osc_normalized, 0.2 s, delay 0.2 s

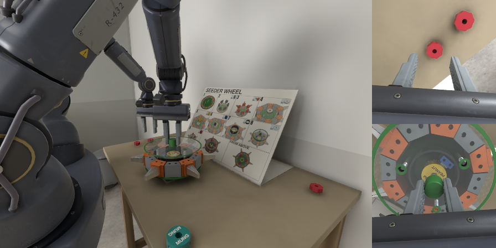R 399 10 110, 0 0 -100, -75 66 0, 26. L 421 333 64, 0 0 -100, -67 74 0, 48. Base. Camera 175 -487 300, 47 85 -24, 87 -49 -2

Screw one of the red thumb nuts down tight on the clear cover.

[-0.001, 0.005, -0.040, 0.000, 0.000, 0.000, 0.99, 0.002, -0.003, -0.108, 0.000, 0.000, 0.000, 0.13, 0.000, 0.000, 0.000]
